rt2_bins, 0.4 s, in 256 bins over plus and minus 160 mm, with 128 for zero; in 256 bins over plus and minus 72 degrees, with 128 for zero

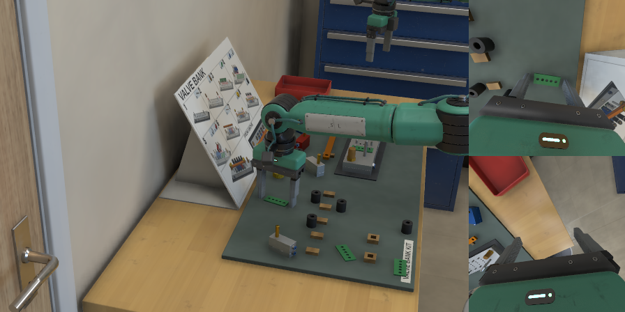R 703 -51 151, 0 0 -100, 0 -100 0, 110. L 605 677 22, 0 -1 -100, 100 8 0, 68. Base. Camera -92 1880 837, 50 -74 -46, -82 -57 2

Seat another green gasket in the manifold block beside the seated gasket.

0 128 128 128 128 128 128 0 128 128 128 128 128 128 190 128 128 128
